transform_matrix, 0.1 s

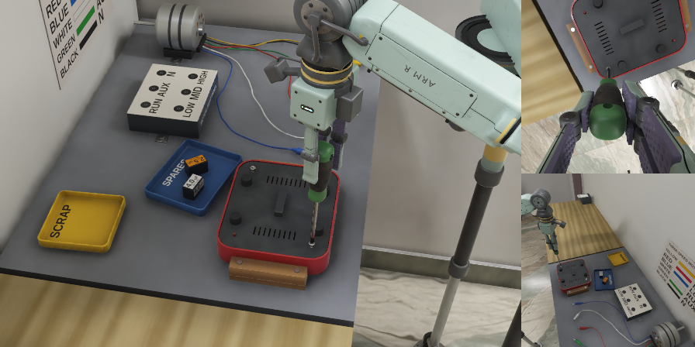R 518 163 226, 0 0 -100, -62 -78 0, 31. Base. Camera 659 885 886, -6 -73 -68, -100 8 0
matrix: 0.782 -0.623 0.001 0.518 -0.623 -0.782 -0.002 0.163 0.002 0.000 -1.000 0.226; gripper: 0.031
base: 0.000 0.000 0.000

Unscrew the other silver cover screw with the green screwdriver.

matrix: 0.400 -0.917 0.000 0.519 -0.917 -0.400 -0.002 0.163 0.002 0.000 -1.000 0.226; gripper: 0.000
